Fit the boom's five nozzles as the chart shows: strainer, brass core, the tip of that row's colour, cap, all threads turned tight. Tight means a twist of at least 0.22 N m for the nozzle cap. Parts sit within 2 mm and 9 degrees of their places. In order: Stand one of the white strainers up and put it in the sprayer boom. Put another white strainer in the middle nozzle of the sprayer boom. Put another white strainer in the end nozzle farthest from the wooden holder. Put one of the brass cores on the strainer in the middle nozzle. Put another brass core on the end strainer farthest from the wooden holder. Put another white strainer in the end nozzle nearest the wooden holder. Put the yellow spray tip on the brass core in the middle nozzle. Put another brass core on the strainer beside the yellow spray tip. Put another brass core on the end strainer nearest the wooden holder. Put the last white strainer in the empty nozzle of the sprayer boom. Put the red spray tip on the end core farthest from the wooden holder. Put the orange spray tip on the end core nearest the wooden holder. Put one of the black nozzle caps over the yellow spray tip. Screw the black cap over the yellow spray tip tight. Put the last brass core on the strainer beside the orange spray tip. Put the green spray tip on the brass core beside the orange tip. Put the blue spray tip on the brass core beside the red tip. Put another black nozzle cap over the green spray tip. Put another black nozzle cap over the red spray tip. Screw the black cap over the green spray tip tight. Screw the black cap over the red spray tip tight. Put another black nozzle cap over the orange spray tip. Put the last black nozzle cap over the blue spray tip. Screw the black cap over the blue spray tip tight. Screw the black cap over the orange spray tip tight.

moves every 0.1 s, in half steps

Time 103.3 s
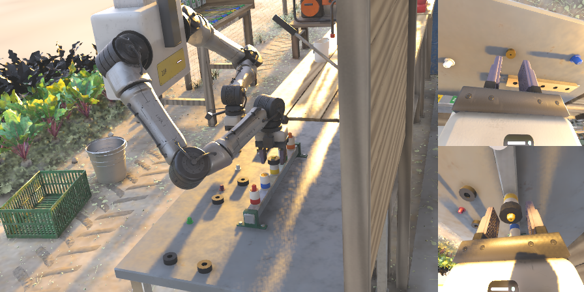C523 R521684632500600500594500467051e460657581 L494696708500600500538500593033e511641788

hold
hold
hold
R500500500500464500500
R500500500500428500500e517472470
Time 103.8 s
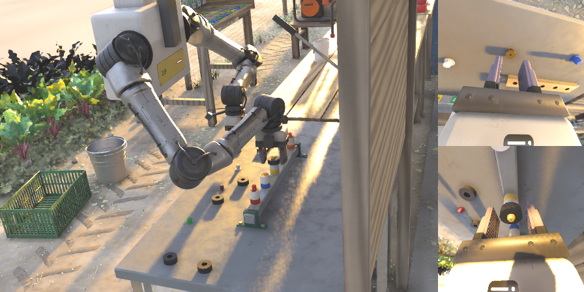C523 R521684632500600500597500475051e460657581 L494696708500600500538500593033e511641788

R500500500500402500500
R500498500500392500500
R500498500500386500500 L500500500
R500500500500384500500e522456470
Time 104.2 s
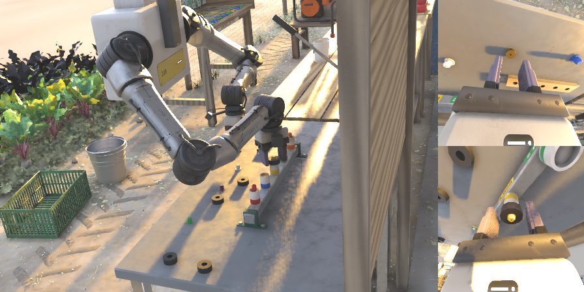C523 R521684632500600500588500548051e465649574 L494696708500600500538500593033e511642788

R500500500500382500500
R502500499500384500500
R500500500501384502500
R500500500501384502500
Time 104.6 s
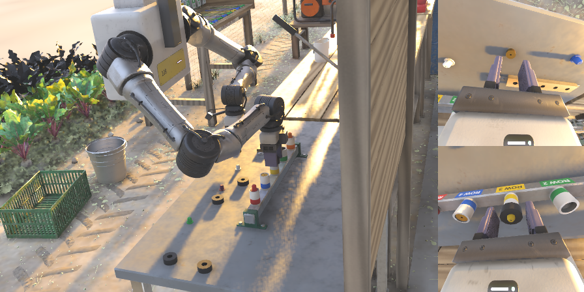C523 R521684632500600500534500594051e469641569 L494696708500600500538500593033e511642788

R500500500500384500500e520460482
R500500500500384500500
R500498500500382500500
R500498500500382500500
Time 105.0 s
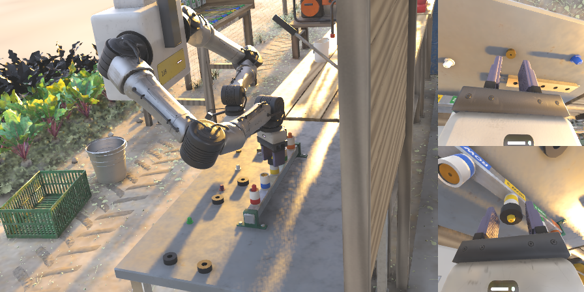C523 R521684632500600500444500583051e473633566 L494696708500600500538500593033e511642788

R500500500500384500500
R500500500500384500500
R500500500500384500500
R500500500500384500500e517462494
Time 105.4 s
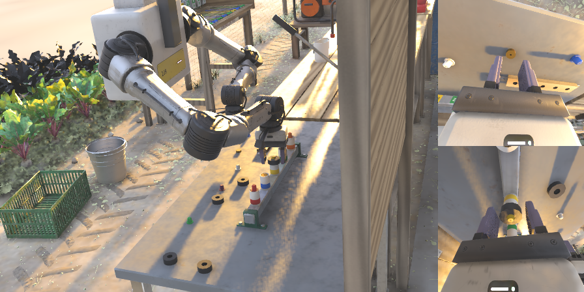C523 R521684632500600500401500514051e476627565 L494696708500600500538500593033e511642788

R500500500500382500500
R500498500500382500500
R500500500500384500500
R500500500500384500500
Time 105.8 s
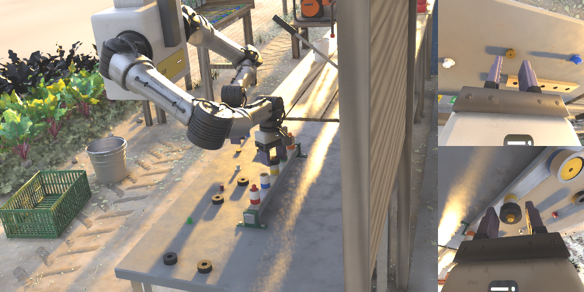C523 R521684632500600500417500444051e479620564 L494696708500600500538500593033e511641788

R500500500500384500500
R500500500500384500500
R500500500500394500500
R500500500500412500475
